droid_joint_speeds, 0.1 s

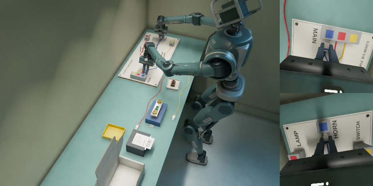R joints 71 35 -79 43 -119 80 95, 603 -438 848, 3 -32 -95, -99 -11 0, 15. L joints 67 1 -75 51 -130 100 135, 554 70 848, 1 32 -95, 100 -4 0, 15. Torso joints 417. Base. Camera 47 1396 2106, 27 -64 -72, -92 -39 0

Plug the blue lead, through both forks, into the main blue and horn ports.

[0.02, -0.20, -0.17, -0.23, -0.26, 0.01, 0.25, 1.00, 0.06, -0.29, -0.16, -0.53, -0.13, 0.06, 0.03, 1.00, 0.000, 0.000, 0.000, 0.00]
